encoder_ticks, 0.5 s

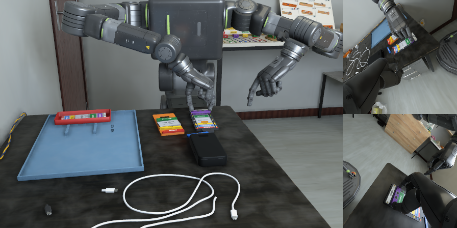R joints 105 23 -107 106 104 -39 -24, 405 56 779, 0 0 -100, -13 99 0, 29, tips 14 17 124, 15 77 125, 6 45 62, -10 42 56, -22 41 51. L joints 65 62 -47 107 95 -80 -35, 464 265 822, -3 11 -99, -29 95 11, 0, tips 33 -77 94, 28 -109 121, 6 -41 64, -10 -37 59, -22 -37 55. Torso joints 170. Base. Camera 1502 31 1161, -94 -6 -35, -6 100 -1
3243,2307,829,3249,3233,1606,1779,29,14,17,124,15,77,125,6,45,62,-10,42,56,-22,41,51,2790,2757,1518,3265,3130,1140,1646,0,33,-77,94,28,-109,121,6,-41,64,-10,-37,59,-22,-37,55,170,0,0,2048

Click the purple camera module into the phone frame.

3237,2307,822,3248,3221,1615,1788,14,16,35,121,17,60,122,6,45,63,-10,42,56,-21,41,51,2790,2757,1518,3265,3130,1140,1646,0,33,-78,94,28,-109,121,6,-40,65,-10,-37,59,-22,-38,55,170,0,0,2048
